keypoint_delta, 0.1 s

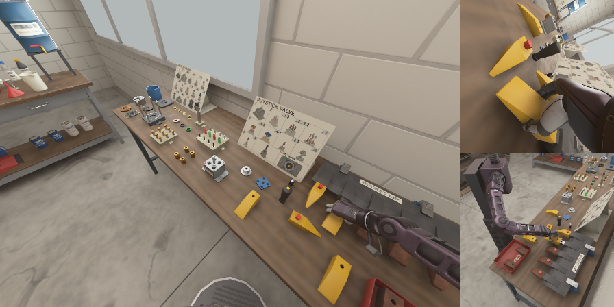R 412 601 248, 26 93 27, -72 0 70, 38, tips 14 12 105, 20 63 105, 6 62 105, -8 36 47, -18 35 43. Base. Camera 650, 0 71 70, 100 0 0

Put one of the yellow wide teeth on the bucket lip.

R508497509490500511511500491t504544481i497477493m498477490r500500500l500500500 B500500500
